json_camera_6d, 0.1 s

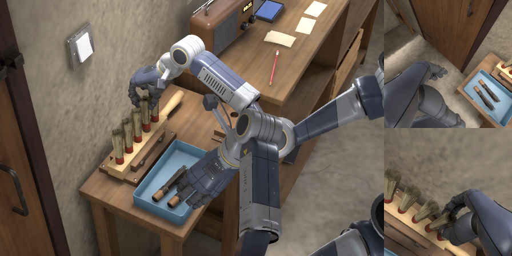R -127 -65 1634, -3 70 71, -92 -30 25, 19, tips 15 30 124, 23 64 125, 6 63 125, -10 43 56, -22 42 51. L 23 97 1286, -1 16 99, 76 -64 11, 96, tips 15 12 123, 21 -106 124, 4 -106 125, -13 -107 122, -28 -104 102. Camera 1264, 0 -71 -71
{"right": {"position": [-0.127, -0.065, 1.634], "rotation": [-0.390, 0.648, -0.654, -0.920, -0.296, 0.255], "gripper": 0.019, "thumb": [0.015, 0.030, 0.124], "index": [0.023, 0.064, 0.125], "middle": [0.006, 0.063, 0.125], "ring": [-0.010, 0.043, 0.056], "little": [-0.022, 0.042, 0.051]}, "left": {"position": [0.023, 0.097, 1.286], "rotation": [-0.645, -0.754, 0.121, 0.764, -0.636, 0.110], "gripper": 0.096, "thumb": [0.015, 0.012, 0.123], "index": [0.021, -0.106, 0.124], "middle": [0.004, -0.106, 0.125], "ring": [-0.013, -0.107, 0.122], "little": [-0.028, -0.104, 0.102]}}

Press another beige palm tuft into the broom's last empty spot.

{"right": {"position": [-0.127, -0.061, 1.638], "rotation": [-0.390, 0.649, -0.653, -0.920, -0.297, 0.255], "gripper": 0.004, "thumb": [0.020, 0.062, 0.110], "index": [0.021, 0.046, 0.118], "middle": [0.005, 0.048, 0.118], "ring": [-0.010, 0.043, 0.056], "little": [-0.022, 0.042, 0.051]}, "left": {"position": [0.023, 0.097, 1.286], "rotation": [-0.645, -0.755, 0.120, 0.764, -0.635, 0.110], "gripper": 0.096, "thumb": [0.015, 0.012, 0.123], "index": [0.021, -0.106, 0.124], "middle": [0.004, -0.106, 0.125], "ring": [-0.013, -0.107, 0.122], "little": [-0.028, -0.104, 0.102]}}
